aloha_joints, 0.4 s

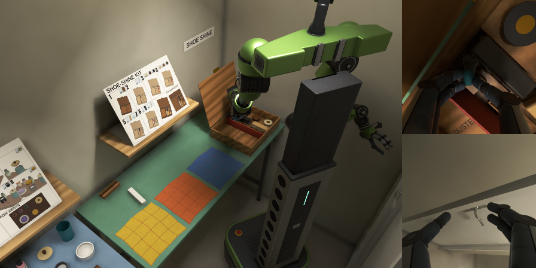R joints 99 -26 126 -28 -77 83, -139 -488 1092, -94 -16 -29, -32 27 91, 66, tips 0 -42 145, 12 41 147, -12 41 146. L joints -22 31 43 31 -74 77, 596 -21 892, 15 12 -98, -39 -90 -18, 11, tips 0 13 144, 12 -17 146, -12 -13 146. Torso joints 808. Base. Camera -888 859 2240, 70 -29 -66, -38 -92 0
[-0.383, 0.548, 0.758, 0.548, -1.286, 1.351, 0.09, 0.000, 0.013, 0.144, 0.012, -0.017, 0.146, -0.012, -0.013, 0.146, 1.723, -0.449, 2.201, -0.497, -1.350, 1.447, 0.52, 0.000, -0.042, 0.145, 0.012, 0.041, 0.147, -0.012, 0.041, 0.146, 0.808, 0.000, 0.000, 0.000]

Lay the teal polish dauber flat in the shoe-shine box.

[-0.370, 0.564, 0.721, 0.545, -1.402, 1.051, 0.00, 0.000, 0.011, 0.143, 0.012, -0.011, 0.145, -0.012, -0.011, 0.145, 1.721, -0.449, 2.201, -0.498, -1.351, 1.449, 0.52, 0.000, -0.043, 0.145, 0.012, 0.041, 0.147, -0.012, 0.041, 0.146, 0.808, 0.000, 0.000, 0.000]
